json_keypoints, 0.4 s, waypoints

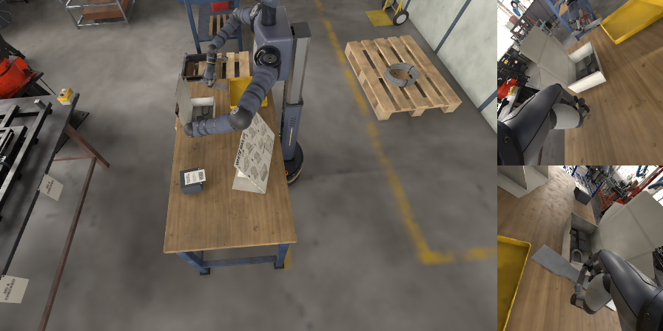R 413 -168 122, -1 0 -100, 42 91 0, 11, tips 18 29 107, 17 64 108, 6 45 62, -10 43 56, -22 42 51. L 476 315 167, 0 0 -100, -23 97 0, 0, tips 34 -65 101, 20 -42 63, 5 -41 64, -10 -37 59, -22 -38 54. Base. Camera 185 1219 1280, 2 -53 -85, -100 6 -6
{"right": {"points": [413.3, -168.2, 241.5, 406.2, -181.7, 121.5, 419.0, -153.7, 121.5], "thumb": [17.8, 28.7, 106.8], "index": [17.5, 64.3, 107.9], "middle": [6.2, 44.8, 62.3], "ring": [-10.1, 43.4, 55.7], "little": [-22.1, 42.1, 51.0]}, "left": {"points": [476.0, 314.7, 286.7, 473.6, 324.7, 166.7, 478.2, 305.3, 166.7], "thumb": [34.3, -65.0, 101.4], "index": [20.4, -42.5, 62.9], "middle": [5.2, -40.6, 64.0], "ring": [-9.6, -37.3, 59.2], "little": [-21.6, -37.9, 54.3]}, "base": [0.0, 0.0, 0.000]}

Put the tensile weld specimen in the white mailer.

{"right": {"points": [469.4, -183.6, 251.3, 462.7, -190.5, 131.2, 477.0, -176.5, 131.3], "thumb": [18.5, 41.8, 100.3], "index": [19.6, 50.8, 101.2], "middle": [6.2, 44.3, 62.6], "ring": [-10.2, 43.7, 55.4], "little": [-21.7, 42.2, 51.1]}, "left": {"points": [475.6, 314.9, 286.9, 473.1, 324.9, 166.9, 477.8, 305.4, 166.9], "thumb": [34.2, -65.3, 100.9], "index": [20.4, -42.4, 63.0], "middle": [5.2, -40.6, 63.9], "ring": [-9.7, -37.3, 59.1], "little": [-21.4, -37.4, 55.1]}}
